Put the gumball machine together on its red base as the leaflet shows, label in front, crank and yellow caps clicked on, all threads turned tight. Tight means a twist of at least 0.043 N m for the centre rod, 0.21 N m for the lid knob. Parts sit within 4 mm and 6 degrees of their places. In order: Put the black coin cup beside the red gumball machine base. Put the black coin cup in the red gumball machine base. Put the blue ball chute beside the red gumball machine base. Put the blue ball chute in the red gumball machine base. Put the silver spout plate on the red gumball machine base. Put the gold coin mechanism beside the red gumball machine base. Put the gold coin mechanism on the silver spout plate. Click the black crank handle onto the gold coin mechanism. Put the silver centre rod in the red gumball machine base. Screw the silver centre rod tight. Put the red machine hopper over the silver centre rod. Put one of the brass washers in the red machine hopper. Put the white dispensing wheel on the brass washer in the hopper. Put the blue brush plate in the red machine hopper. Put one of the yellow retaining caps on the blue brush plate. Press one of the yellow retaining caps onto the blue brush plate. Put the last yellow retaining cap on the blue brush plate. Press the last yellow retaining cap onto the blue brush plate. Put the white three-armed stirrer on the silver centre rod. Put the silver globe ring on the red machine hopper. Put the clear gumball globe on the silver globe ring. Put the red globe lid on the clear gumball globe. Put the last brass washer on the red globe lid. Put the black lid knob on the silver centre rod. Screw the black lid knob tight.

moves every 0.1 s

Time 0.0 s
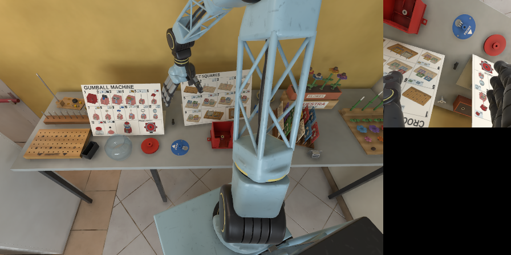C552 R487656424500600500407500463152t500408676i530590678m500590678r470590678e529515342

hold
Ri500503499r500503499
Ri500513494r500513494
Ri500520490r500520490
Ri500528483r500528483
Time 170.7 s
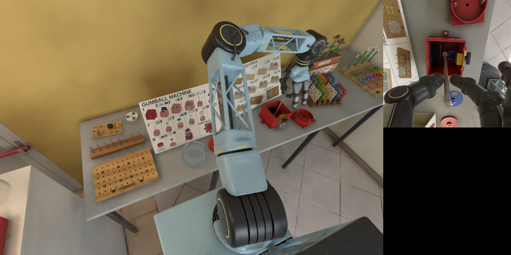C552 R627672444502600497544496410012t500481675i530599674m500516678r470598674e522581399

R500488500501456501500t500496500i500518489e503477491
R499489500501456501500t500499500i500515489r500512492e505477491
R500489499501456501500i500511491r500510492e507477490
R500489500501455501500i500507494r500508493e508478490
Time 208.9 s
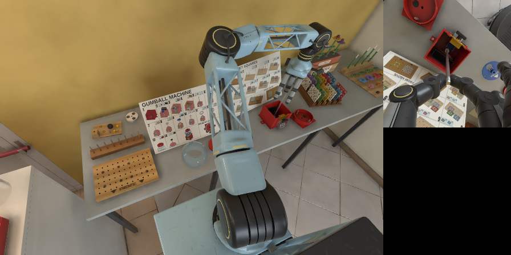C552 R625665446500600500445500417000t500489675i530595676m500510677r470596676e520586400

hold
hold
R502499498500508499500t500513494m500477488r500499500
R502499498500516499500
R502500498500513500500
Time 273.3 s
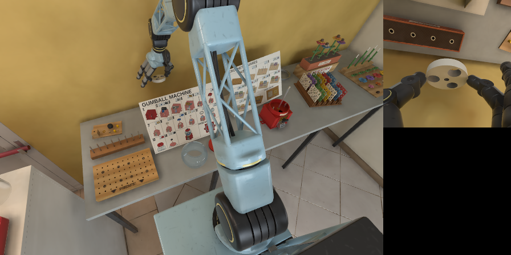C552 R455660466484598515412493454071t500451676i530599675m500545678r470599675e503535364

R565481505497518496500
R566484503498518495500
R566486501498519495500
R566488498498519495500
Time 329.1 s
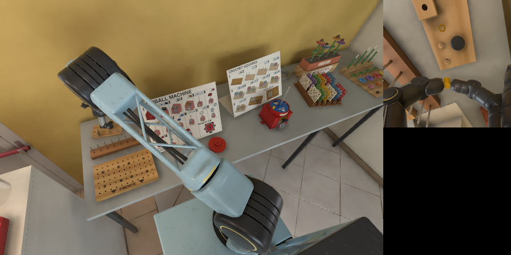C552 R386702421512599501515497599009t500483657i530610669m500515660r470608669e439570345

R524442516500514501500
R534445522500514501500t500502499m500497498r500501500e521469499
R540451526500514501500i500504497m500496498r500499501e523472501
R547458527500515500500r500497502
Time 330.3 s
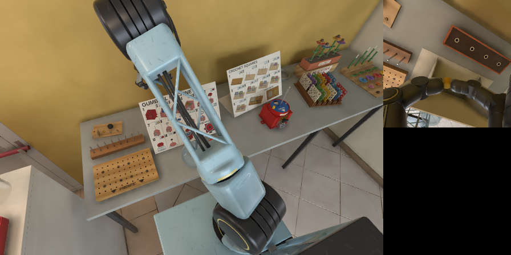C552 R449660449507600497570497571009t500483657i530615666m500515660r470609669e471540350

R568490514500514501500
R569491513499514500500
R568491512499515500500
R568493511500515500500e521495509
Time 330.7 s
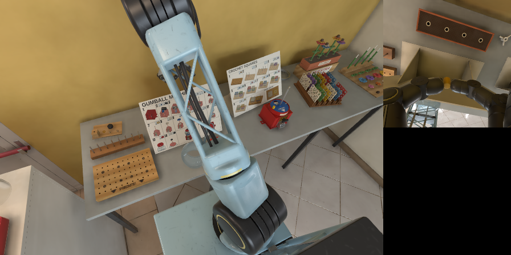C552 R477656454504600495584499555009t500483657i530616665m500515660r470609668e482535354

R569493511500515500500
R568493510500515500500
R569494509499514500500
R569495508499514500500
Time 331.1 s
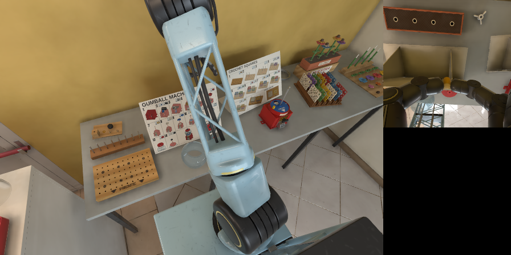C552 R505654458503600494593500536009t500483657i530616665m500515660r470609668e492534358

R569496507499515500500
R569497507500515500500
R570497506500515500500
R570497505499514500500
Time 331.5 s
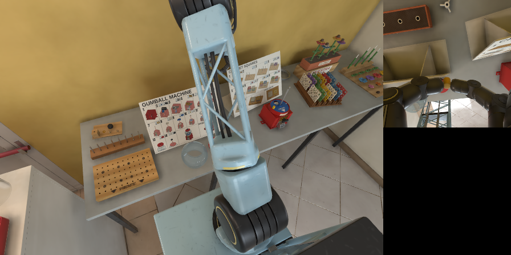C552 R534652460500600493599501515009t500483657i530616665m500515660r470609668e503535364

R570498505499514500500
R570500504499515500500e526511519
R569501503499515500500e527513519
R569501502499514499500e530514519
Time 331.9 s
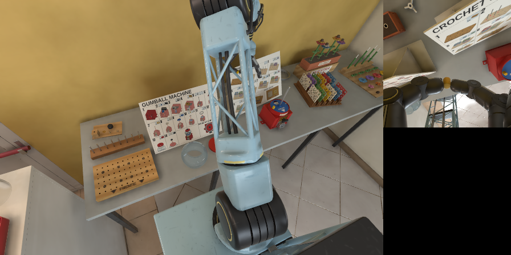C552 R563652462498600491600501494009t500483658i530616665m500515660r470609668e515540372

R570502501499515500500e533515518
R571503499499515500500e535517518
R570505497499515500500e536518517
R568508496499514500500e537520516
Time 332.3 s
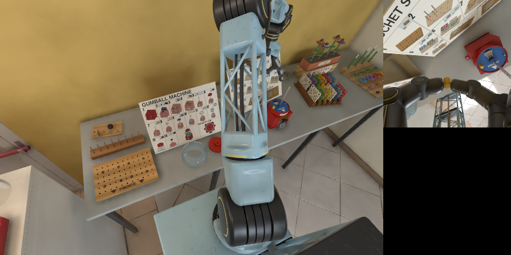C552 R591653461496599490596501473009t500483658i530616665m500515660r470609668e529547380

R568511494499514499500
R567516491499515499500
R565521488499515499500
R559529485499514500500
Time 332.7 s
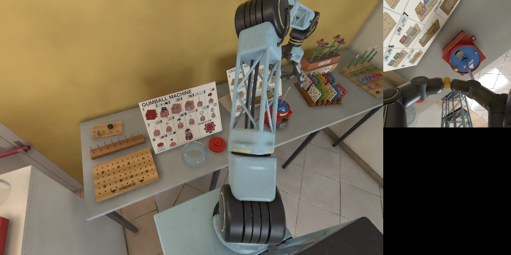C552 R619659458495599489589500454009t500483658i530616665m500515660r470609668e546557386

R550537484499514500500
R536542484499511499500
R523542486499508499500
R512542488500504499500
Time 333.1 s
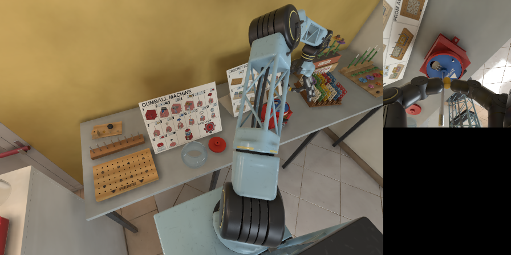C552 R635676451492599487580499440009t500483658i530616665m500515660r470609668e557567390

R507541490
R503538493501501499500
R500532496e499514507
R499520498
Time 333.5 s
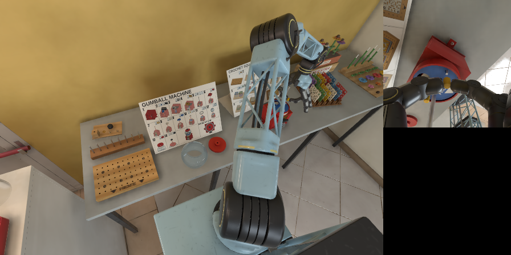C552 R637692448493599488579498438009t500483658i530616665m500515660r470609668e559573392

Rt500502499
Rr500501500
Ri500501499
hold
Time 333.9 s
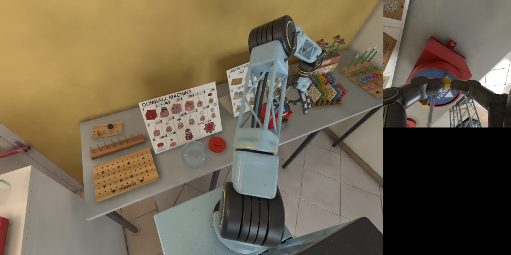C552 R637693448493599488579498438009t500483657i530616665m500515660r470611668e559574393

R499504499498500500500
R499507499497500500500i500498501
R499509500
R500507500i500497502r500500499
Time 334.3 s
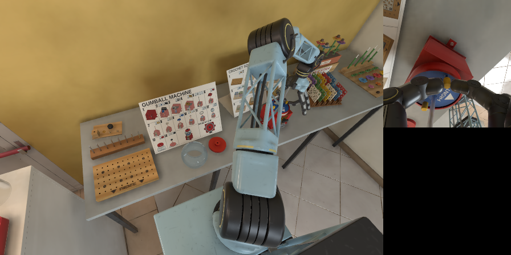C552 R637696448493599486579497438009t500483657i530614665m500515660r470610668e559577394

Ri500496503
hold
hold
Rt500501500i500500499m500499500
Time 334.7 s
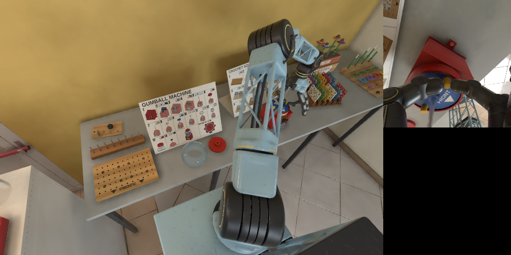C552 R637697448493599486579497438009t500483657i530611668m500515660r470610667e559577394

Rt500500499i500502498m500499500r500499501
Rt500499500m500501500
Ri500502499
Rt500498500m500501499
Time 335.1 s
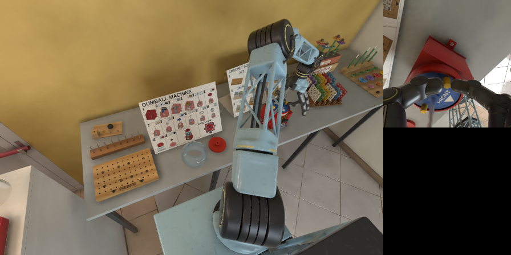C552 R637697448493599486579497438011t500482657i530613666m500516660r470609668e559577394

Rm500502500
Rt500497500m500502500
Rt500498500i500503498m500502500r500505497
Ri500507495r500510493
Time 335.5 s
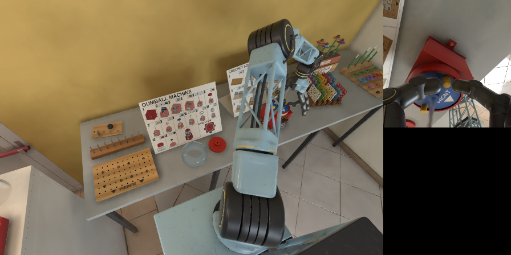C552 R637697448493599486579497438015t500480657i530614666m500518660r470610668e559577394

Ri500509493m500501500r500511492
R500499500i500508494r500509493
R500497500r500506495
R500495500t500500501i500503498r500504497
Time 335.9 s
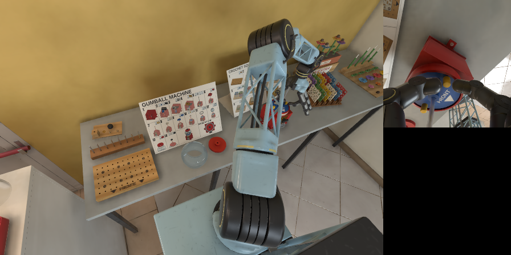C552 R637696448493599486579497438016t500479657i530623658m500518660r470622659e559577394

R499493500
R500492500r500501499
R501492501
R501494500i500501499
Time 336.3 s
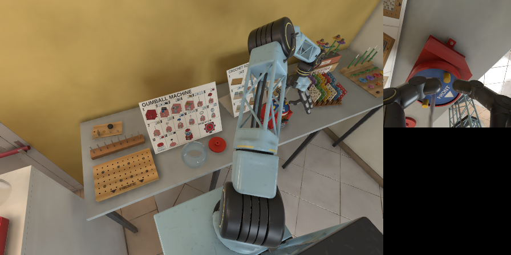C552 R637693448493599486579497438016t500479658i530624657m500518660r470624658e559575393

R501497500r500501499
hold
hold
hold
R499499500t500504500m500496500
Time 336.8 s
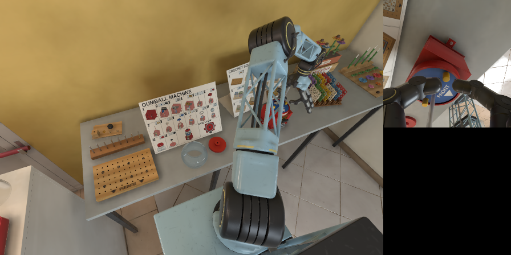C552 R637693448493599486579497438016t500479658i530625657m500518660r470624657e559575393

Rt500505500m500495500
Rt500505500m500495500
Rt500504500m500495500
Rt500504500m500495500
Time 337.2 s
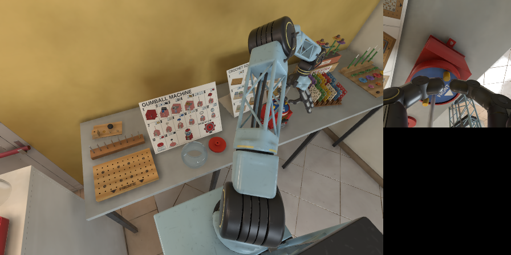C552 R637692448493599486579497438006t500484658i530625657m500513660r470624657e559575393

Rt500504500m500495500
Rt500504500m500495500
Rt500504500
Rt500500499m500498499
R500500500t500502498i500496503m500496498r500497503
